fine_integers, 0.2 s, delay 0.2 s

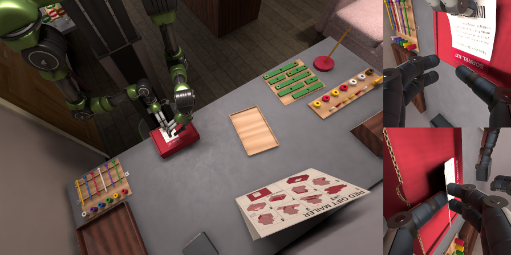R 310 0 886, 87 -3 -49, 49 -2 87, 0, tips 0 -6 146, 12 7 147, -12 7 147. L 388 14 926, 6 -72 -69, 10 69 -72, 20, tips 0 19 145, 12 -18 147, -12 -18 146. Base. Camera 811 -3 1813, -41 12 -91, 50 86 -11
31017,27,88553,15988,15467,9030,0,0,-638,14618,1151,733,14671,-1152,731,14669,38789,1433,92562,1076,27996,-11996,1986,0,1929,14534,1151,-1779,14665,-1151,-1754,14638,0,0,0

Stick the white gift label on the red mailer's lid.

31137,45,88459,16567,16051,8458,0,0,-436,14518,1151,632,14671,-1152,631,14669,38890,325,87621,723,28649,-11920,2011,0,1956,14582,1151,-1772,14672,-1151,-1757,14647,-5,-3,0
